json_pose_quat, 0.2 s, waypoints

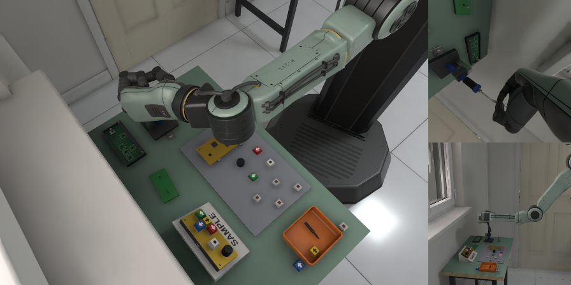R 564 -453 990, -63 -74 -21, 77 -60 -20, 0, tips 22 44 129, 25 63 131, 8 54 78, -13 51 69. Camera 859 -97 1492, -41 -25 -88, -50 87 -2
{"arm": {"position": [0.564, -0.453, 0.990], "rotation": [0.204, 0.668, 0.396, -0.596], "gripper": 0.000, "thumb": [0.022, 0.044, 0.129], "index": [0.025, 0.063, 0.131], "middle": [0.008, 0.054, 0.078], "ring": [-0.013, 0.051, 0.069]}}

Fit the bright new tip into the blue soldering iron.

{"arm": {"position": [0.564, -0.452, 0.989], "rotation": [0.205, 0.669, 0.396, -0.595], "thumb": [0.023, 0.049, 0.127], "index": [0.026, 0.059, 0.129], "middle": [0.008, 0.053, 0.078]}}
